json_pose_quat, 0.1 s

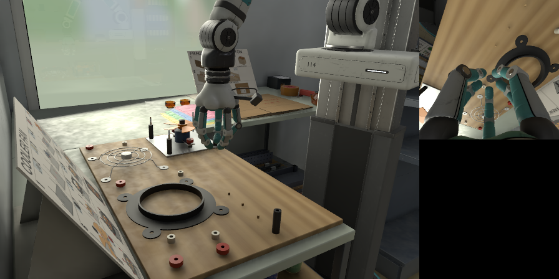R 509 -102 962, 0 -1 -100, 83 -55 0, 29, tips 0 -22 147, 21 -7 147, 13 18 147, -13 18 146, -21 -7 147. Base. Camera 1072 445 1243, -66 -67 -33, -71 70 1
{"arm": {"position": [0.509, -0.102, 0.962], "rotation": [0.003, 0.881, 0.473, -0.001], "gripper": 0.029, "thumb": [0.000, -0.022, 0.147], "index": [0.021, -0.007, 0.147], "middle": [0.013, 0.018, 0.147], "ring": [-0.013, 0.018, 0.146], "little": [-0.021, -0.007, 0.147]}, "base": [0.000, 0.000, 0.000]}

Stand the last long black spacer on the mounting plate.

{"arm": {"position": [0.520, -0.049, 0.959], "rotation": [-0.001, 0.885, 0.466, -0.001], "index": [0.021, -0.007, 0.146], "ring": [-0.014, 0.019, 0.146], "little": [-0.021, -0.007, 0.146]}}
